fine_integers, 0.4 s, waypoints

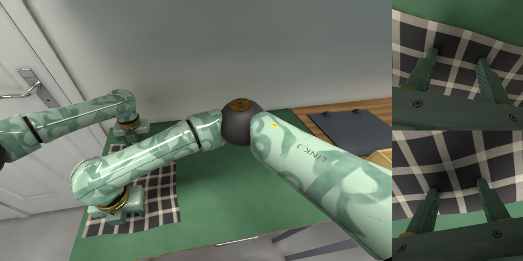R 342 143 17, -1 1 -100, -1 -100 -1, 51. L 584 136 16, 0 1 -100, 0 -100 -1, 52. Base. Head -10 46. Camera 180 -14 493, 68 -12 -72, -17 -98 0
34185,14261,1686,-31349,123,153,5110,58365,13591,1575,-31350,-56,40,5229,0,0,0,-1758,8019

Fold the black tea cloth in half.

34189,14277,1241,-31343,113,133,5110,58304,13614,1215,-31354,-61,3,5229,0,-3,0,-1756,8019
